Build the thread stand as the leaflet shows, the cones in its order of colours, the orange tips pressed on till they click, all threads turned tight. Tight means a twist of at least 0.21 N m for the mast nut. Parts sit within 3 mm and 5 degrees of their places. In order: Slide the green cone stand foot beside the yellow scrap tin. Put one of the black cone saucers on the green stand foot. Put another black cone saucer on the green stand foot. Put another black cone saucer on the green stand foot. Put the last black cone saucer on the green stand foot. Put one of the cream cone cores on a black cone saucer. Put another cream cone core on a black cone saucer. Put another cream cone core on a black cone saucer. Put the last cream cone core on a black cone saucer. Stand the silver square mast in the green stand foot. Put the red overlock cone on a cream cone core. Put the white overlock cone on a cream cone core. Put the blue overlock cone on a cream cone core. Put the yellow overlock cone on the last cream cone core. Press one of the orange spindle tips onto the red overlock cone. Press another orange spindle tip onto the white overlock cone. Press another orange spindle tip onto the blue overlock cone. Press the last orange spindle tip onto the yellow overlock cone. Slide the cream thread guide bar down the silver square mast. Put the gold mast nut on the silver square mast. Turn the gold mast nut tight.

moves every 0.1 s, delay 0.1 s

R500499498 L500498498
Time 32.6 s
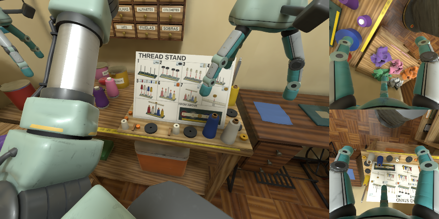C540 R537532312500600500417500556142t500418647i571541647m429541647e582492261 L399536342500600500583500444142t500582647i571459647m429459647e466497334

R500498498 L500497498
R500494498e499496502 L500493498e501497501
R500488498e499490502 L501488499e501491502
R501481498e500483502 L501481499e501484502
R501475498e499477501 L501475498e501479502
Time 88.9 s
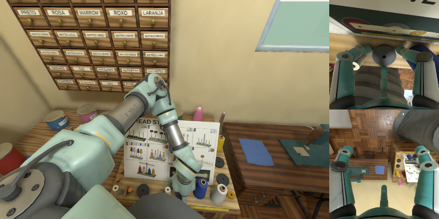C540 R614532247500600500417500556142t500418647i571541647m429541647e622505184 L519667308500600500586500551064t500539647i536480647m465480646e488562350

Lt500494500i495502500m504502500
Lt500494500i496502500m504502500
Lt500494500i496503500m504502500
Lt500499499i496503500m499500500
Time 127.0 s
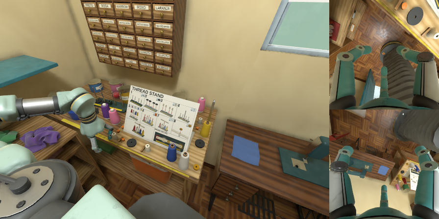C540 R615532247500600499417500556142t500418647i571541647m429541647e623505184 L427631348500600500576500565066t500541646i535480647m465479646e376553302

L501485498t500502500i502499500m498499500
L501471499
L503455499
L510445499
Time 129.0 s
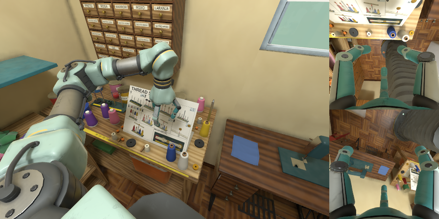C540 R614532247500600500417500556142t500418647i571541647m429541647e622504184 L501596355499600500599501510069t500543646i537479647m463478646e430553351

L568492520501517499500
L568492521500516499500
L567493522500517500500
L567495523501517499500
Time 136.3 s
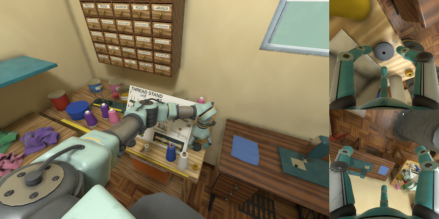C540 R614532247500600500417500556142t500418647i571541647m429541647e621504184 L547662368500600499587500451065t500540647i535480647m465480646e481586346

L498506499
L498506500
L498506500
L498506500
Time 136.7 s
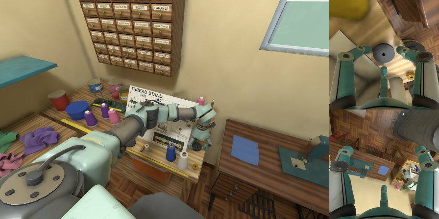C540 R614532247500600500417500556142t500418647i571541647m429541647e621504184 L547664368500600500587500450065t500540647i535480647m465480646e481587346

L498506499
L498507499
L498507499
L498506499
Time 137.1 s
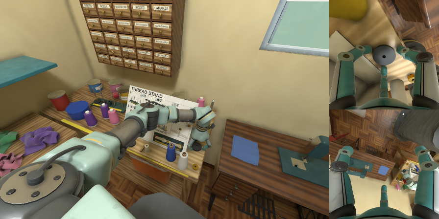C540 R614532247500600500417500556142t500418647i571541647m429541647e621504184 L546667368500600500587500450065t500540647i535480647m465480646e482589345

L498499499
hold
hold
hold
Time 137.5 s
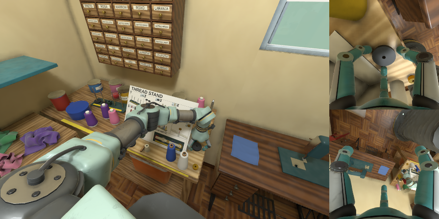C540 R614532247500600500417500556142t500418647i571541647m429541647e622504184 L547667368500600501587501450065t500540647i535480647m465480646e482589345

hold
hold
Lt500496500i497501500m502502500
L498498500t500495500i495502500m504503500
Lt500495500
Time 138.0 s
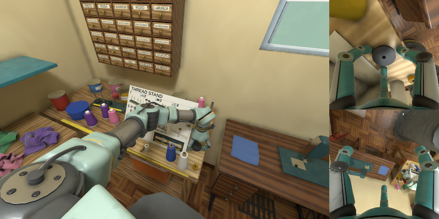C540 R614532247500600500417500556142t500418647i571541647m429541647e621504184 L546667368500600501587501450063t500539647i535480647m466480646e482589345

Lt500495500i495502500m504502500
Lt500495500i496503500m504502500
Lt500495500i496503500m504502500
Lt500499500i500501500m501500500
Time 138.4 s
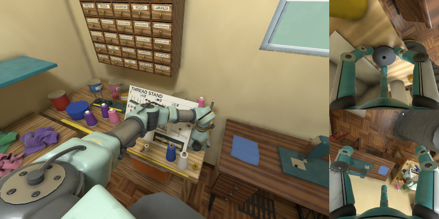C540 R614532247500600500417500556142t500418647i571541647m429541647e621504184 L546667368500600500587500450053t500533647i531482647m470483647e482589345

Lt500496499i495503499m504502499
Lt500493498i491506497m508505498
Li490506497
Lt500493498
L499499499
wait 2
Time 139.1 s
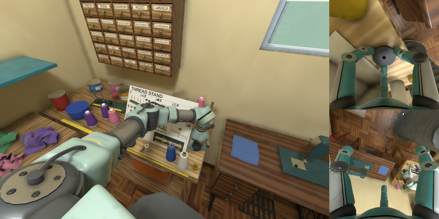C540 R614532247500600500417500556142t500418647i571541647m429541647e621504184 L546667368500600500587500450051t500532647i530483647m471483647e482589345

hold
L499487499
L501475499
L505465499
L508462498
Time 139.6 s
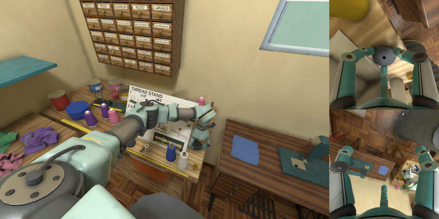C540 R614532247500600500417500556142t500418647i571541647m429541647e621504184 L547663368500600500587500450051t500532647i529483647m471483647e481587346

L509461497
L508460496
L505457496
L502453497
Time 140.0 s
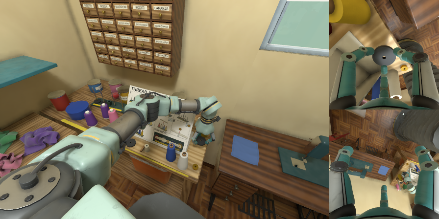C540 R614532247500600500417500556142t500418647i571541647m429541647e621504184 L550650367500600500587500450051t500532647i529483647m471483647e482580348

L500444499
L498436499
L492430498e493461508
L485431494500498500500
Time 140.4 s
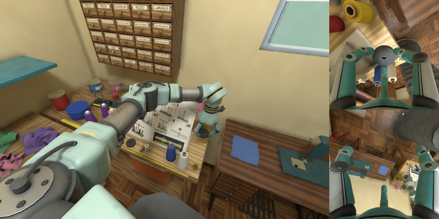C540 R614532247500600500417500556142t500418647i571541647m429541647e621504184 L550632367500600501587500450051t500532647i529483647m471483647e482570351

L472446489499491500500
L459464485499484500500
L446484484499478500500
L438496485500476500500
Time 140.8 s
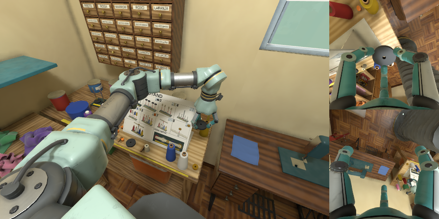C540 R614532247500600500417500556142t500418647i571541647m429541647e621504184 L541616363500600500591500460051t500532647i529483647m471483647e473559354

L433504492499475500500
L432506500499475500500i492504497m508505497
L433506509499474500500
L435503516500474500500
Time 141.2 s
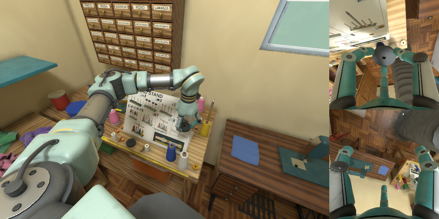C540 R614532247500600500417500556142t500418647i571541647m429541647e622504184 L521617361501600500599499487051t500532647i529482646m471483646e453562355

L438496518500475500500
L440487517500475501500e450498488
L446477511499477501500
L452470507499479500500
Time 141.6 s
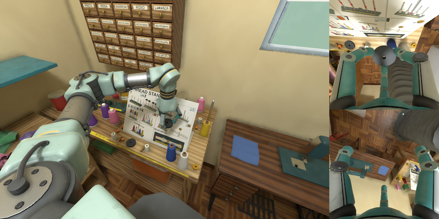C540 R614532247500600500417500556142t500418647i571541647m429541647e622505184 L501616367501600500599499515051t500532647i529482646m471483646e434562352

L463470503500483500500
L473475500500487500500
L484484499
L492491499
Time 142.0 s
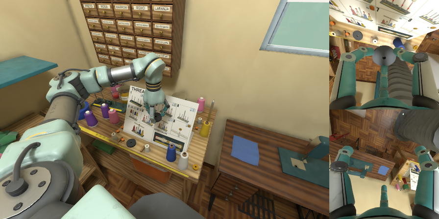C540 R614532247500600500417500556142t500418647i571541647m429541647e622505184 L489608369501600500594499534051t500532647i529482646m471483646e423559348

hold
hold
hold
hold
hold
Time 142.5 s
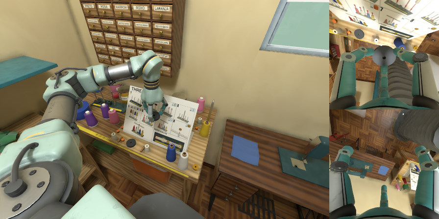C540 R614532247500600500417500556142t500418647i571541647m429541647e622505184 L488606368501600500594500535051t500532647i529482646m471483646e421558347

hold
L501499498i493505499
hold
hold
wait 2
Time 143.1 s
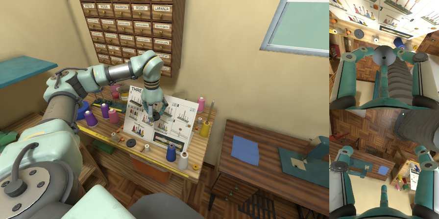C540 R614532247500600500417500556142t500418647i571541647m429541647e622505184 L488606368500600500594500535051t500532647i529482647m471483646e421558348

B500502500
B501509500
B502519500
B503528499
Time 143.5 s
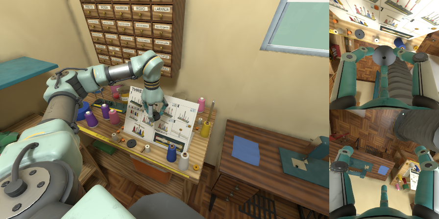C540 R614533247499600500417500556142t500418647i571541647m429541647e621505185 L488606369500600500594500535051t500532647i529483647m471483646e421558348

L494501504 B504537499
B505546500
B506552500
B507557499
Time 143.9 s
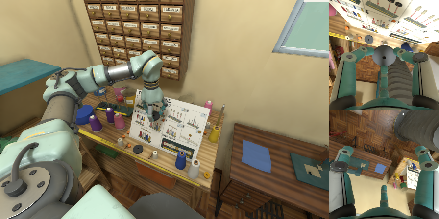C540 R614532247500600500417500556142t500418647i571541647m429541647e623504184 L487606369500600500594500535051t500532647i529483647m471483646e422558346

B507560499
B507562499
B507562499
B507562499
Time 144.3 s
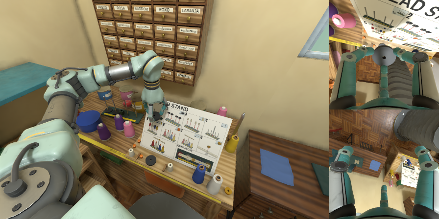C540 R614532247500600500417500556142t500418647i571541647m429541647e625505182 L488606368500600500594500535051t500532647i529483647m471483646e424558345

B506559499
B506554499
B505548499
B505541500
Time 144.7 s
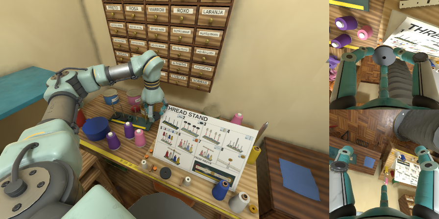C541 R614532247500600499417501556142t500418647i571541647m429541647e625505181 L489607368501600500594499535051t500532647i529483647m471483646e425558345

B504532500
B503523500
B501513499
hold
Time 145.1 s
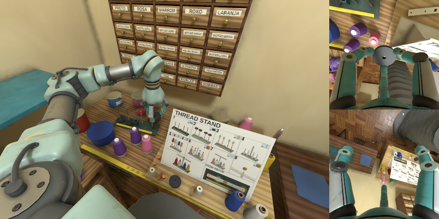C541 R615532246500600499417500556142t500418647i571541647m429541647e624505182 L489607368501600499594499535051t500532647i529483647m471483646e423558346

hold
hold
hold
L497500501500499500500
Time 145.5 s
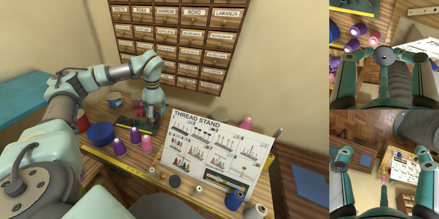C540 R614533247500600500417500556142t500418647i571541647m429541647e622505184 L488606368500600500594500535051t500532647i529483647m471483646e421558348

hold
hold
hold
hold
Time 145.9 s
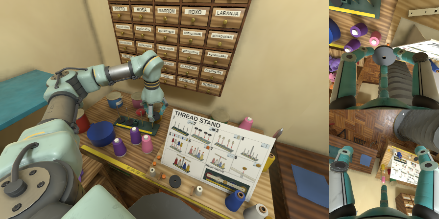C540 R614532247500600500417500556142t500418647i571541647m429541647e622505184 L488606368500600500593500536051t500532647i529483647m471483646e422558347

hold
hold
hold
hold
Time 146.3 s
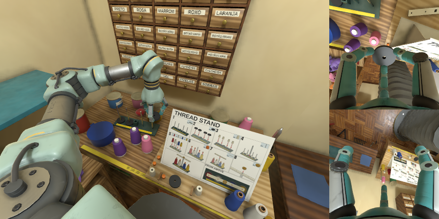C540 R614532247500600500417500556142t500418647i571541647m429541647e622505184 L488606368500600500593500536051t500532647i529483647m471483646e421558348

L497498507
L496499516
L493507528
L491518538
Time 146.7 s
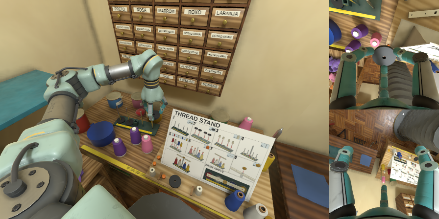C540 R614532247500600500417500556142t500418647i571541647m429541647e622505184 L488606371500600500593500536051t500532647i529483647m471483646e422558348

L489528546i492505497m508504498
L488532550
L488534552
L488534551
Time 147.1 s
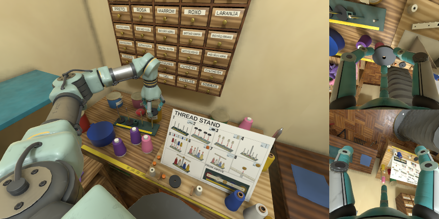C540 R614532247500600500417500556142t500418647i571541647m429541647e622505184 L484615386500600499593500536051t500532647i529483647m471483646e424560349

L489533547
L491530539
L494526526
L496522514
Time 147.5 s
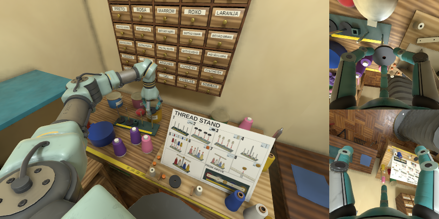C540 R614532247500600500417500556142t500418647i571541647m429541647e622505184 L481626401500600499593500536051t500532647i529483647m471483646e431564350

L498514505
L499507501
hold
hold
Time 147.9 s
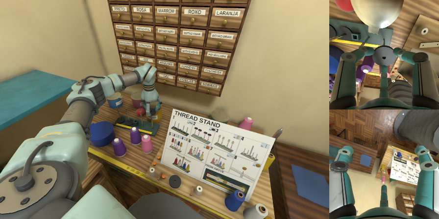C540 R614532247500600500417500556142t500418647i571541647m429541647e622505184 L480631404500600500593500536051t500532647i529483647m471483646e434567351

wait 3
L500500498
L499501497500501501500
L499503497
L499505497
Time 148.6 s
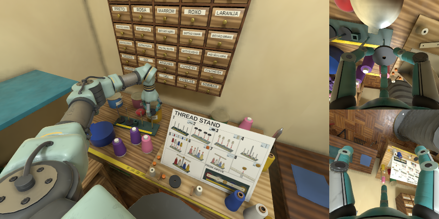C540 R614532247500600500417500556142t500418647i571541647m429541647e622505184 L480632404500600500593500536051t500532647i529483647m471483646e434568351

L499506498
L499506498
L500505499
L500503498
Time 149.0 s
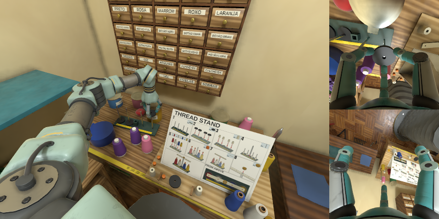C540 R614532247500600500417500556142t500418647i571541647m429541647e622505184 L480634404499600500594501535051t500532647i529483647m471483646e434569351

hold
hold
hold
L499507499
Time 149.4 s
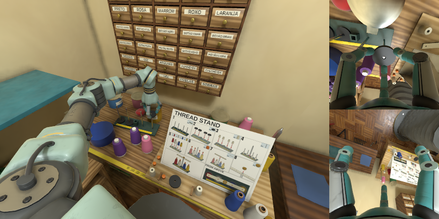C540 R614532247500600500417500556142t500418647i571541647m429541647e622505184 L480635403499600500594501535051t500532647i529483647m471483646e434569351

L499516499
L500527499i492504498m508505498
L500533499
L500536499
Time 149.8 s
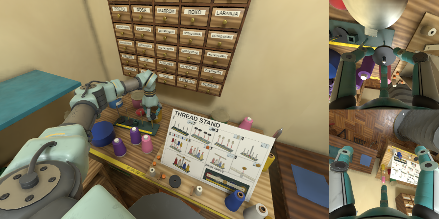C540 R614532247500600500417500556142t500418647i571541647m429541647e622505184 L480641404499600500594501535051t500532647i529482647m471483646e435571351

L499536499
L499533498
L499528498
L500521498
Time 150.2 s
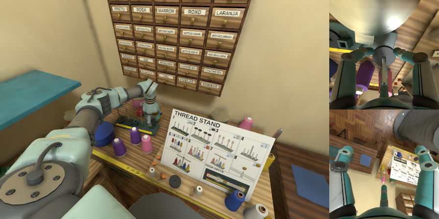C540 R614532247500600500417500556142t500418647i571541647m429541647e622505184 L480653404499600500594501535051t500532647i529482647m470483646e437578350

L500516498
hold
hold
L500500499
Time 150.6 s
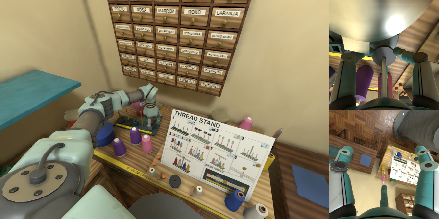C540 R614532247500600500417500556142t500418647i571541647m429541647e622505184 L480658403499600500594501535051t500532647i529482647m471483646e439581349

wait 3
Lt500497499i496502499m505503499
Lt500501500i499500500m501500500
Lt500502500i501499500m499499500
Lt500503500i502499500m498499500
Lt500503500i503498500m497498500
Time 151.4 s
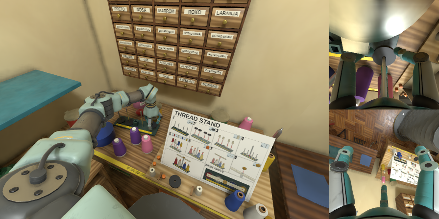C540 R614532247500600500417500556142t500418647i571541647m429541647e622505184 L480659404499600500594501535054t500534647i530481647m469483647e439581349

Lt500508500i507496500m493496500
Li506497500m494496500
L499498499t500506500
Li502500500
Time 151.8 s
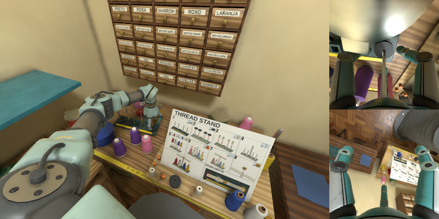C540 R614532247500600500417500556142t500418647i571541647m429541647e622505184 L480659404499600500594501535068t500541647i536478647m464479647e439581349

hold
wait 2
L500491499
L500479499
L500464498
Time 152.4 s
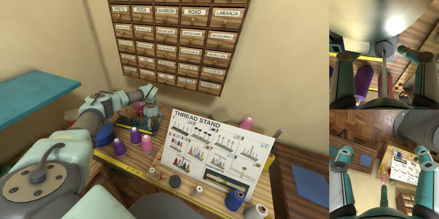C540 R614532247500600500417500556142t500418647i571541647m429541647e622505184 L480656404499600500594501535070t500543647i537479647m463478647e438580349

L499451498
L500441493
L501436486
L503439474499501500500
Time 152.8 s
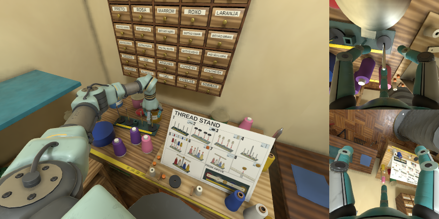C540 R614532247500600500417500556142t500418647i571541647m429541647e622505184 L480642403500600500594500535070t500543647i537479647m463478647e435574350

L505447461499503500500
L507461448499506500500
L508475438500508500500e475495491
L510487432500508500500
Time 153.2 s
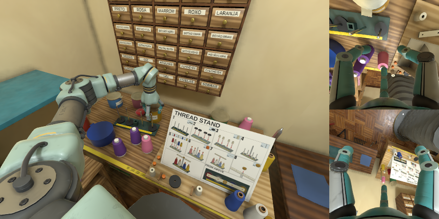C540 R614532247500600500417500556142t500418647i571541647m429541647e622505184 L482626391500600500595500531070t500543647i537479647m463478647e427565349

L512495430499508500500
L515499431499508500500
L518500431499508500500
L522501432499508500500
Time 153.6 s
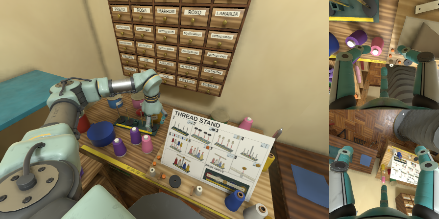C540 R614532247500600500417500556142t500418647i571541647m429541647e622505184 L487624369499600501597500523070t500543647i537479647m463478647e420566346

L526501433499508500500
L529501435499508500500
L532500437499507500500
L535503439499508500500
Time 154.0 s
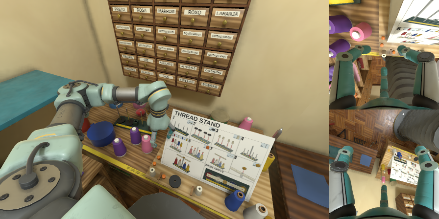C540 R614533247500600500417500556142t500418647i571541647m429541647e622505184 L495625348499600500599501514070t500543647i537479647m463478647e424568348

L536508441499508499500
L534519445500508499500
L530532451500507499500
L524545461
